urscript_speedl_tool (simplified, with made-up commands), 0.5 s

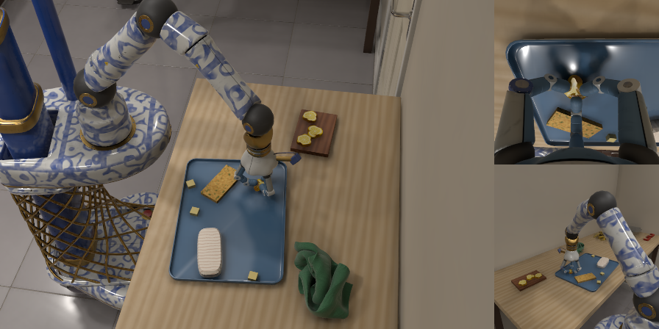R -4 1265 979, 1 100 0, -56 1 -83, 15, tips 0 -19 130, 12 7 126, -12 7 126. Base. Camera 1274, -2 77 64, 100 3 0

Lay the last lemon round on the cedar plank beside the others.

speedl(in_tool([0.000, 0.000, 0.000, 0.00, 0.00, 0.00]), a=5)
rq_move(238)
set_thumb([0.000, -0.007, 0.009])
set_index([0.013, 0.008, 0.015])
set_middle([-0.015, 0.008, 0.015])
set_base([0.000, 0.000, 0.000])
